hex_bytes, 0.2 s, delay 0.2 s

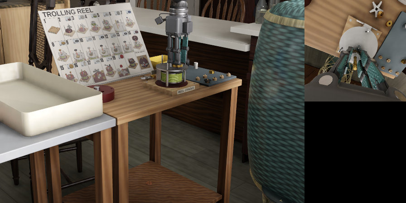R 91 358 1510, 0 100 0, 63 0 78, 24. Camera 473, 0 33 95, 100 -1 0

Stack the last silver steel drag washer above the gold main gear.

8037F67FE800800800B11
